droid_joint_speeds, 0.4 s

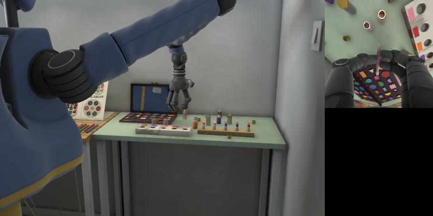R joints 123 35 -128 106 -67 21 -10, 759 -238 71, -1 -1 -100, -97 24 0, 2, tips 0 -14 159, 15 11 160, -15 11 160. Torso joints 487. Base. Camera -599 -966 459, 83 51 -24, 52 -86 -1

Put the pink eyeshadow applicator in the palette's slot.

[-0.01, -0.22, 0.12, 0.18, 0.08, -0.02, -0.26, 1.00, 0.000, 0.000, 0.000, 0.000, 0.000, 0.000, 0.000, 0.000, 0.000, -0.003, 0.000, 0.000, 0.000]
